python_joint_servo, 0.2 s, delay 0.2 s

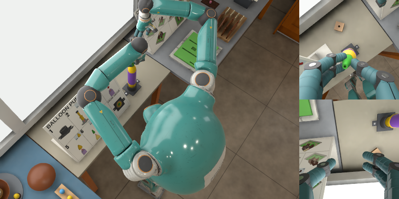R joints 96 86 -68 101 -76 96 131, 462 -346 234, 1 -1 -100, 5 100 0, 51, tips 0 -34 145, 12 33 146, -12 34 147. L joints 125 20 -72 89 -84 85 -33, 390 -167 270, 24 -15 -96, -64 -76 -5, 6, tips 0 10 144, 12 -13 146, -12 -13 146. Torso joints 461. Base. Camera -76 444 1466, 21 -38 -90, -80 -60 6
right.servo_j([1.681, 1.499, -1.179, 1.757, -1.333, 1.675, 2.286])
right.gripper.move(0.051)
right.move_thumb(0.000, -0.034, 0.145)
right.move_index(0.012, 0.033, 0.146)
right.move_middle(-0.012, 0.034, 0.147)
left.servo_j([2.180, 0.352, -1.258, 1.556, -1.475, 1.477, -0.576])
left.gripper.move(0.006)
left.move_thumb(0.000, 0.010, 0.144)
left.move_index(0.012, -0.013, 0.146)
left.move_middle(-0.012, -0.013, 0.146)
torso.move(0.461)
base.move(0.000, 0.000, 0.000)

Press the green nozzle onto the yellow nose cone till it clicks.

right.servo_j([1.686, 1.500, -1.176, 1.752, -1.332, 1.679, 2.283])
right.move_index(0.012, 0.033, 0.147)
right.move_middle(-0.012, 0.033, 0.147)
left.servo_j([2.159, 0.342, -1.280, 1.567, -1.494, 1.459, -0.566])
left.gripper.move(0.000)
left.move_thumb(0.000, -0.017, 0.128)
left.move_index(0.012, 0.011, 0.134)
left.move_middle(-0.012, 0.010, 0.134)
torso.move(0.460)
